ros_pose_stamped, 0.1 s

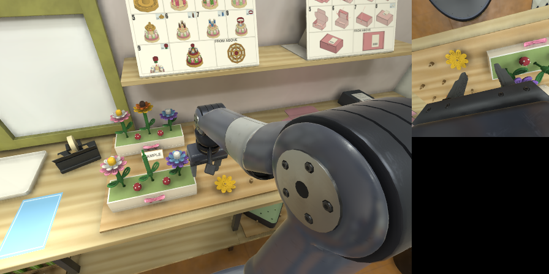R 413 36 141, 14 4 -99, -9 100 2, 64. Base. Head -14 41. Camera 22 133 634, 73 -18 -66, -24 -97 0
pose: {position: {x: 0.4132, y: 0.0365, z: 0.1415}, orientation: {x: -0.044, y: 0.996, z: 0.015, w: 0.072}}
gripper: {position: 0.0644}
base: {forward: 0.0000, left: 0.0000, turn_left: 0.000}
head: {pan: -0.247, tilt: 0.719}

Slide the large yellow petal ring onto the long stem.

pose: {position: {x: 0.4141, y: -0.0025, z: 0.1106}, orientation: {x: -0.020, y: 0.999, z: 0.008, w: 0.036}}
gripper: {position: 0.0929}
base: {forward: -0.0001, left: 0.0001, turn_left: 0.000}
